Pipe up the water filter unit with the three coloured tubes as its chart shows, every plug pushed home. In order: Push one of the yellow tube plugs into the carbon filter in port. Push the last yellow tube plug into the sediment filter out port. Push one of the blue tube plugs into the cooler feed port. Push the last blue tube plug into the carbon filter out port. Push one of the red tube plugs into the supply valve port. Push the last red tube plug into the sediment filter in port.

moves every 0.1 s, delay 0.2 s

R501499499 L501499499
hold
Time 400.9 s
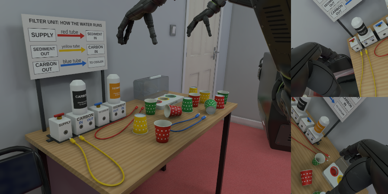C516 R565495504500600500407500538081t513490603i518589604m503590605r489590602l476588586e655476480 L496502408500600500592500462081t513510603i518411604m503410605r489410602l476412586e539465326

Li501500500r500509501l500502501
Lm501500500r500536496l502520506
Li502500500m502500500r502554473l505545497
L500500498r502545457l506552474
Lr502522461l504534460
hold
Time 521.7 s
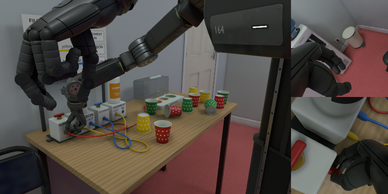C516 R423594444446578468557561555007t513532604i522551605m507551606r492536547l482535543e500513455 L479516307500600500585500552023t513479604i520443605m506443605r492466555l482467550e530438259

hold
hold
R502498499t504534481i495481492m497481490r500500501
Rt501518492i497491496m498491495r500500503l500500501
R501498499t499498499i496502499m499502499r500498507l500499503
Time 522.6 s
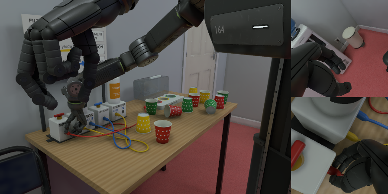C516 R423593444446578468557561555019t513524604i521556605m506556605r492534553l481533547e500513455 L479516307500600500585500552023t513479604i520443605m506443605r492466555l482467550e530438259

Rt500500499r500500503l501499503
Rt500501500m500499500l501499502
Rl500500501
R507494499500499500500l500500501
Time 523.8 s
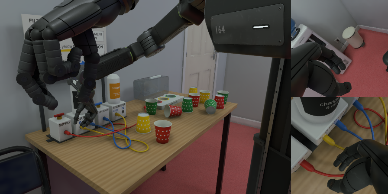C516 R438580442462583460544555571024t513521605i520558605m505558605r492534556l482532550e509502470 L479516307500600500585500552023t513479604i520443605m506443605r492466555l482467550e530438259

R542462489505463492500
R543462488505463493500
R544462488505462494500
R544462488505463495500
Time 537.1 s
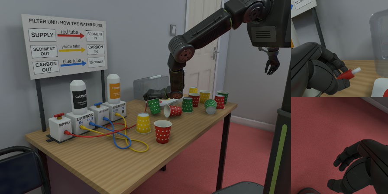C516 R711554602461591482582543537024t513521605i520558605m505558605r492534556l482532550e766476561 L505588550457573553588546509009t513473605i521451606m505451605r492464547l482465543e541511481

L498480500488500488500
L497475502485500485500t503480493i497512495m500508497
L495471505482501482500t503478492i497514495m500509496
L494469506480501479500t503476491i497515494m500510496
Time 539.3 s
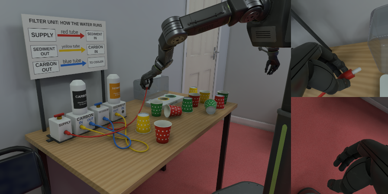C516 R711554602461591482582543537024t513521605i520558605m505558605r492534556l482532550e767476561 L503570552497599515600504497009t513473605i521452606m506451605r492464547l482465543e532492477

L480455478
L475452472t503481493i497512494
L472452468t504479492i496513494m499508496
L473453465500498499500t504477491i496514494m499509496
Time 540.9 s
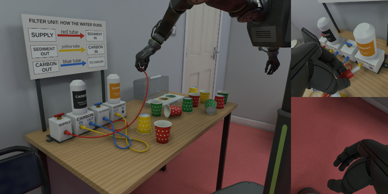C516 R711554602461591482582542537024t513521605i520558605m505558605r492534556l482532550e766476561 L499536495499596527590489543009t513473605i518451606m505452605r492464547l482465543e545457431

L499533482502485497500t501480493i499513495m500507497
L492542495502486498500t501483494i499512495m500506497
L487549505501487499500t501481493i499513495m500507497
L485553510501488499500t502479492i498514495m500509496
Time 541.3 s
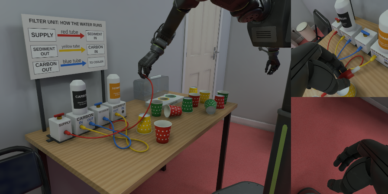C516 R711554602461591482582543537024t513521605i520558605m505558605r492534556l482532550e766476561 L500545488497595530580484558009t513473605i519451606m505451605r492464547l482465543e545458431

L484555511500489500500t503476490i498514494m500510495
L484555512501489500500
L484554512501489500500
L484554512501489500500t504476491m498510495
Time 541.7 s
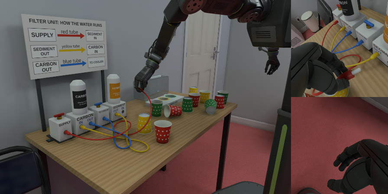C516 R711554602461591482582542537024t513521605i520558605m505558605r492534556l482532550e766476561 L494563491494595531571482568009t512473605i520452606m506451605r492464547l482465543e537467443

L484553511500490500500
L485550512500491501500
L485546512500492501500
L487541511500494501500
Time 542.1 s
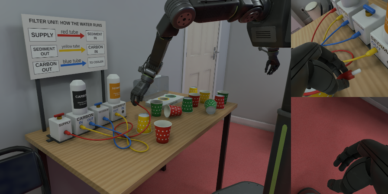C516 R711554602461591482582542537024t513521605i520558605m505558605r492534556l482532550e766476561 L488580495491595531563481576009t511473605i520452606m505451605r492464547l482465543e532479456

L488534510500496501500t506476490e500528534
L492523506
L495511504
Lt504479492i497512495m500508496
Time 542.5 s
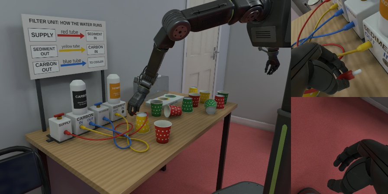C516 R711554602461591482582542537024t513521605i520558605m505558605r492534556l482532550e766476561 L484593499489595530558482579009t512473605i520452606m505451605r492464547l482465543e531489467

Lt503483494i497511496m500507497
hold
hold
hold
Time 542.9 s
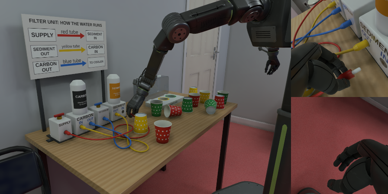C516 R711554602461591482582542537024t513521605i520558605m505558605r492534556l482532550e767476561 L484594499488595530558482579009t513473605i520451606m506451605r492464547l482465543e532490468

hold
L500499499
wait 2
L497499503499499498500
L494499507498499497500
L492499510497499495500
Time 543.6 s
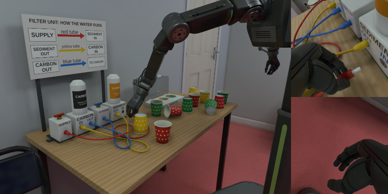C516 R711554602461591482582542537024t513521605i520558605m505558605r492534556l482532550e766476561 L483594499488595530558482579009t513473605i519451606m506451605r492464547l482465543e531490468

L492499510496499495500
L492499510496500495500
L492499510496500495500
L492499511497500495500
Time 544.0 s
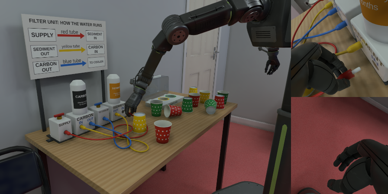C516 R711554602461591482582542537024t513521605i520558605m505558605r492534556l482532550e766476561 L481594502494596526556482581009t513473605i519451606m506451605r492464547l482465543e532492473

L493499510497499496500
L494499508
L495499506
L495499504
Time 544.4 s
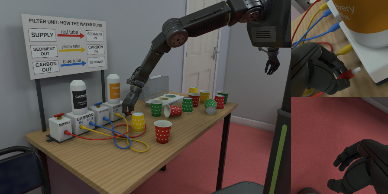C516 R711554602461591482582542537024t513521605i520558605m505558605r492534556l482532550e767476561 L478594506499597523555482582009t513473605i519451606m506451605r492464547l482465543e532495478

L496499503500500500500
L498499502
hold
hold
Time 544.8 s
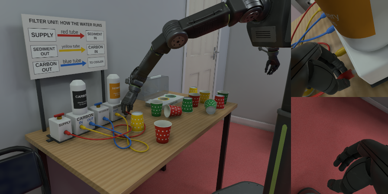C516 R711554602461591482582542537024t513521605i520558605m505558605r492534556l482532550e767476561 L477594507499598522555482582009t513473605i519452606m506451605r492464547l482465543e533496480

hold
L499499500
L498499502
L497499503
L496499504t503480493i498512495
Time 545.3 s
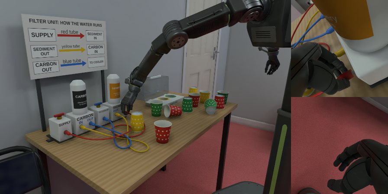C516 R711554602461591482582542537024t513521605i520558605m505558605r492534556l482532550e766476561 L476594507499598522555482582009t512473605i519452606m505451605r492464547l482465543e533496481

L496499505t504478492i498513494m499509496
L496500506t505476491i498514494
L496500505
L496499505m500510495
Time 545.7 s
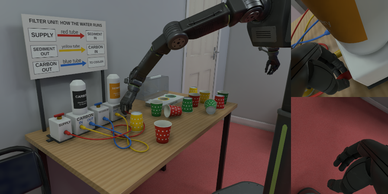C516 R711554602461591482582542537024t513521605i520558605m505558605r492534556l482532550e766476561 L475594508499598522555482582009t512473605i520452606m505451605r492464547l482465543e534497483

L501499499
hold
hold
hold
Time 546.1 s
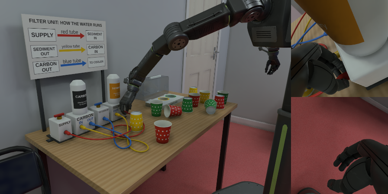C516 R711554602461591482582543537024t513521605i520558605m505558605r492534556l482532550e766476561 L475594508499598522554482582009t512473605i520452606m506451605r492464547l482465543e534497483

hold
hold
L499499502
L498499504t506467483i496520490m499515492
L497499506t507462478i495523488m498518490
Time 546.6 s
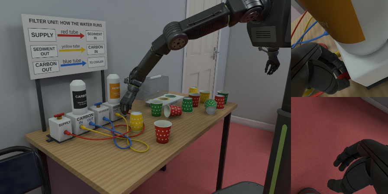C516 R711554602461591482582542537024t513521605i520558605m505558605r492534556l482532550e766476561 L475594508499598522555482582009t512473605i520452606m506451605r492464547l482465543e534497483

L496499507t508461477
L495500508
L495500508
L496501508
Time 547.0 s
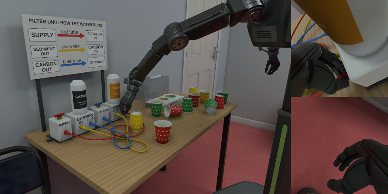C516 R711554602461591482582543538024t513521605i520558605m505558605r492534556l482532550e766476561 L475594509499598522554482582008t512472605i520452606m506451605r492464547l482465543e534499484

L498501507
L498500507t507462477i496521489
L498499508
L497498507
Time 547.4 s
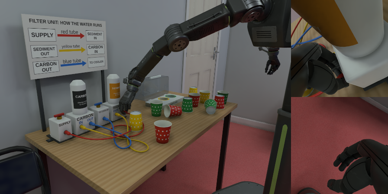C516 R711554601461590482582543538024t513521605i520558605m505558605r492534556l482532550e766476561 L474594509499598521554483582008t511471604i520451606m506450605r492464547l482465543e535499486

L496497506
L496498505
L496499505
hold
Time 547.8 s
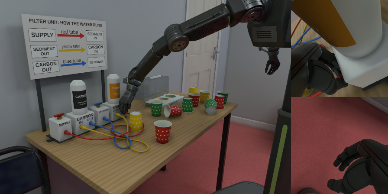C516 R711554601461591482582542537024t513521605i520558605m505558605r492534556l482532550e766476561 L474594510499598521554483582008t509471604i519451606m506449605r492464547l482465543e535499486

hold
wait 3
L499500503
L501500501
L502500499
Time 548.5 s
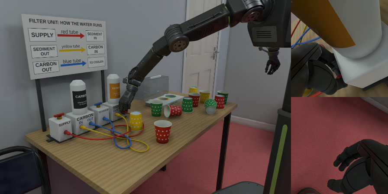C516 R711554601461590482582543537024t513521605i520558605m505558605r492534556l482532550e766476561 L474594510499598521554483582008t509471604i519451606m506449605r492464547l482465543e535500486

L502500498
L503500498
L503499498
L503499498
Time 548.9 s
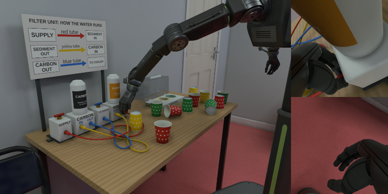C516 R711554602461591482582542537024t513521605i520558605m505558605r492534556l482532550e766476561 L474594510499598522554482582008t511471604i519451606m507450605r492464547l482465543e534498484

hold
Lt505465480i497521490m497518490
Lt504464479
Lt505463477i496522489m497519489
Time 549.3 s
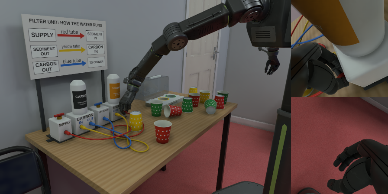C516 R711554602461591482582542537024t513521605i520558605m505558605r492534556l482532550e767476561 L474594509499597522555482582008t512471604i519451606m507450605r492464547l482465543e534498483

hold
hold
L501499499t501479492i497512496m499510496
Lt499500500i499500500m501500500
Lt500501500i499499500m501499500
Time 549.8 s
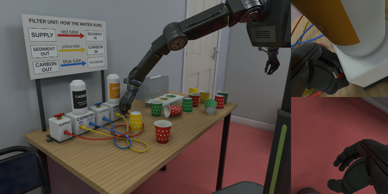C516 R711554602461591482582542537024t513521605i520558605m505558605r492534556l482532550e767476561 L474594509499597522554482582008t512471604i521451606m506450605r492464547l482465543e534498483

L501500500t500501500i499498500m500498500
Lt500501499i499498499m500498499
Lt500502500i499497500m500497500
Lt500507499i500492499m500493499r500500502l500500502
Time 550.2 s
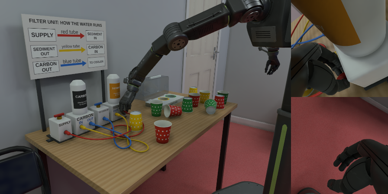C516 R711554602461591482582542537024t513521605i520558605m505558605r492534556l482532550e767476561 L474594509499597522555482582013t512474605i520449606m507448606r492464547l482465543e534498484

Lt500506500i500494500m499494500r500501503l500501502
Lt501504500m499497500r500502506l500502505
Lt501501500i500499500l500501503
Li500501500m499501500r500500503
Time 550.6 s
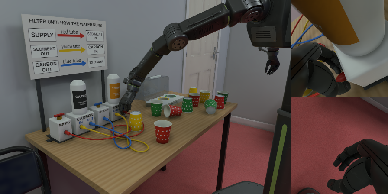C516 R711554602461591482582542537024t513521605i520558605m505558605r492534556l482532550e767476561 L474594509499597522555482582025t512479604i520442605m506442605r492465549l482466544e534498484

Lt500499500r500500502l501500501
L500499498r500500502l501501503
Ll500500501
Ll500500502
L501499499r500500501
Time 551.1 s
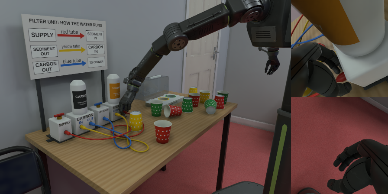C516 R711554602461591482582542537024t513521605i520558605m505558605r492534556l482532550e767476561 L474594509499598522555482582024t513479604i520443606m505442605r492466554l482467549e534498484

hold
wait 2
L505489495t500506500i500494500m500494500
L509479489t500510500i500490500m500490500
L514468484
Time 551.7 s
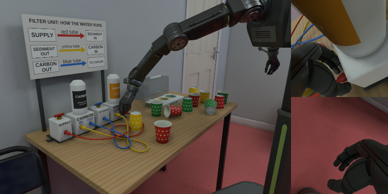C516 R711554602461591482582542537024t513521605i520558605m505558605r492534556l482532550e767476561 L474594509499598522555482582024t513479604i520443606m505442605r492466556l482467550e534497483

L518462481
L522457479
L525454478500500499500
L527451478
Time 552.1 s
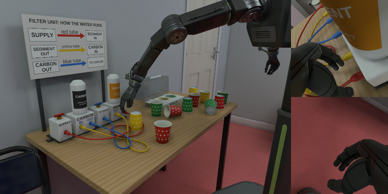C516 R711554602461591482582543537024t513521605i520558605m505558605r492534556l482532550e767476561 L479584504498598522555483582043t513488604i520433606m505432605r492466556l482467550e530486469

L528450477
L529449477
L529448476
L529448476
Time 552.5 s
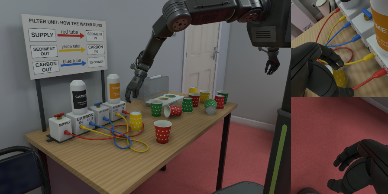C516 R711554602461591482582542537024t513521605i520558605m505558605r492534556l482532550e766476561 L487568497498598522555483582044t513489604i520433606m505432605r492466556l482467550e532475453

L528451477e519476459
L520465483e516484469
L512481491
hold
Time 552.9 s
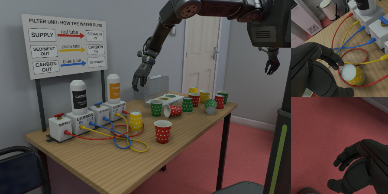C516 R711554602461591482582542537024t513521605i520558605m505558605r492534556l482532550e766476561 L496552490498598522555482582044t513489604i520433606m505432605r492466556l482467550e538466440

hold
hold
hold
hold
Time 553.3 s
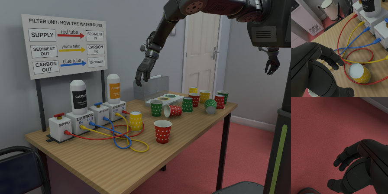C516 R711554602461591482582542537024t513521605i520558605m505558605r492534556l482532550e766476561 L498549489499598522555482582044t513489604i520433606m505432605r492466556l482467550e539465438

hold
hold
hold
hold
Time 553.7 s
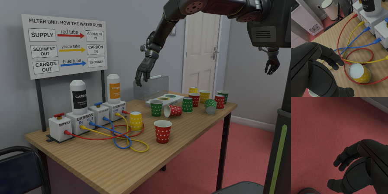C516 R711554602461591482582542537024t513521605i520558605m505558605r492534556l482532550e766476561 L498549489499598522554482582044t513489604i520433606m505432605r492466556l482467550e539465438

hold
hold
hold
hold
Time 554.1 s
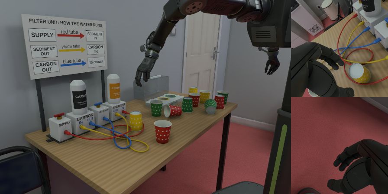C516 R711554602461591482582542537024t513521605i520558605m505558605r492534556l482532550e766476561 L498549489499598522554482582044t513489604i520433606m505432605r492466556l482467550e539466438

hold
hold
hold
hold
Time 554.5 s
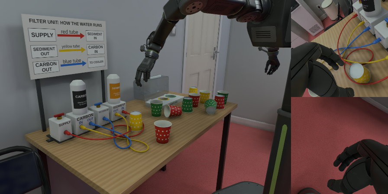C516 R711554602461591482582542537024t513521605i520558605m505558605r492534556l482532550e766476561 L498549489499598522554482582044t513489604i520433606m505432605r492466556l482467550e539466438

done
